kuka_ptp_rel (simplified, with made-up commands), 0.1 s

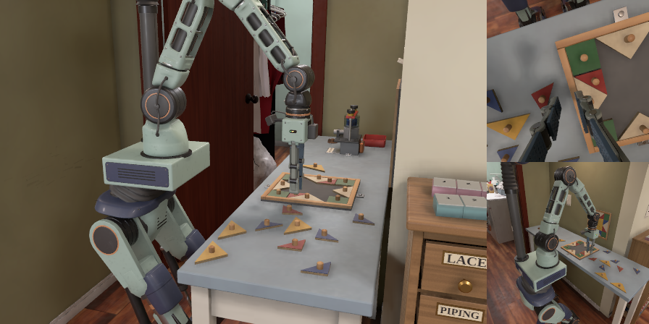R joints -8 18 -11 123 5 39 -5, 420 -12 64, 0 0 -100, 3 100 0, 28. Torso joints 337. Base. Camera 668 -1214 461, -30 92 -27, 95 31 0

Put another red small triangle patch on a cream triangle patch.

PTP_REL {A1 2.30, A2 1.07, A3 -1.21, A4 -1.48, A5 0.98, A6 0.65, A7 -0.03}
